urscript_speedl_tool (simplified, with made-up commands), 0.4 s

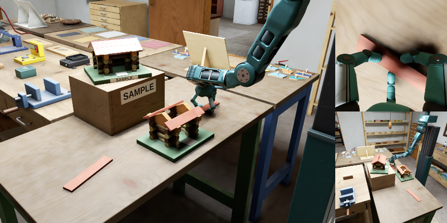R 196 641 1358, 14 97 21, -63 25 -73, 44, tips 0 -31 139, 26 15 137, -26 15 137. Base. Camera 648, 0 44 90, 100 -1 0

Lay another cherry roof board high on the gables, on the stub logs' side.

speedl(in_tool([-0.004, -0.030, -0.139, 0.22, -0.62, 0.20]), a=5)
rq_move(205)
set_thumb([0.000, 0.000, 0.000])
set_index([0.000, 0.000, 0.000])
set_middle([0.000, 0.000, 0.000])
set_base([0.000, 0.000, 0.000])
